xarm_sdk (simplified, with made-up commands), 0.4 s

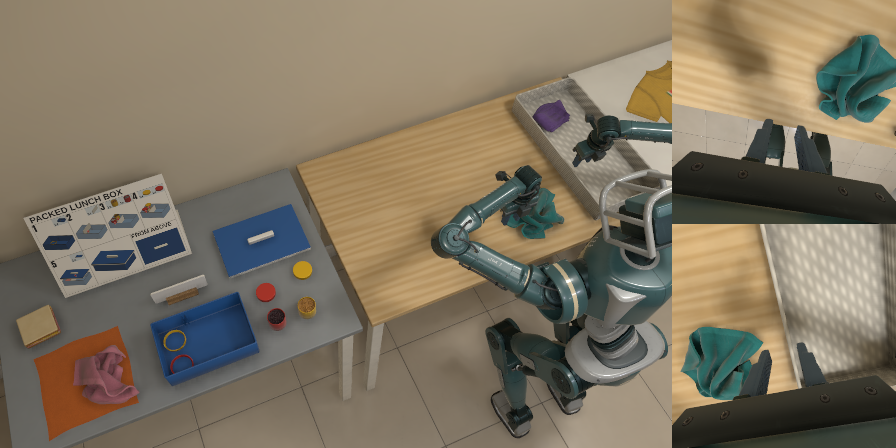R 459 -193 959, 16 -4 -99, 0 -100 5, 36. L 339 157 983, 0 0 -100, 0 -100 0, 32. Base. Camera -412 1029 2601, 49 -19 -85, -38 -93 -1
right.set_servo_cartesian([459.2, -193.0, 959.3, 177.4, -9.5, 0.6])
right.set_gripper_position(279)
left.set_servo_cartesian([339.0, 157.0, 983.4, 180.0, 0.2, 0.2])
left.set_gripper_position(245)
base.move(0.0, 0.0, 0.0)

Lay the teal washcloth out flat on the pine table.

right.set_servo_cartesian([364.3, -168.2, 974.5, 179.5, -1.9, 0.5])
right.set_gripper_position(249)
left.set_servo_cartesian([338.9, 157.2, 983.7, 180.0, 0.2, 0.2])
base.move(0.0, 0.2, 0.0)
